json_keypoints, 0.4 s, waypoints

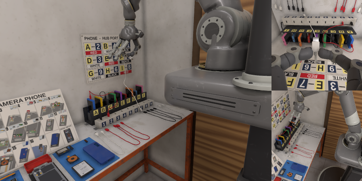R 632 -169 1193, 19 -10 -98, 8 99 -8, 9, tips 0 -20 157, 30 126 156, 0 13 159, -30 124 158. Base. Camera -108 535 1267, 68 -68 -27, -72 -70 -4
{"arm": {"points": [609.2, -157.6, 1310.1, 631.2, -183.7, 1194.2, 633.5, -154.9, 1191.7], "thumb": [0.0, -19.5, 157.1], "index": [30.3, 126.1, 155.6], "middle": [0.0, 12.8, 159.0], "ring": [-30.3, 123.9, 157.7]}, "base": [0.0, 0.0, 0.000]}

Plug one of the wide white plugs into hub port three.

{"arm": {"points": [590.8, -135.6, 1354.2, 619.4, -154.1, 1238.7, 623.1, -134.5, 1238.2], "thumb": [0.0, -17.3, 156.1], "index": [30.3, 126.3, 155.8], "middle": [0.0, 8.8, 156.6], "ring": [-30.3, 125.6, 156.2]}}
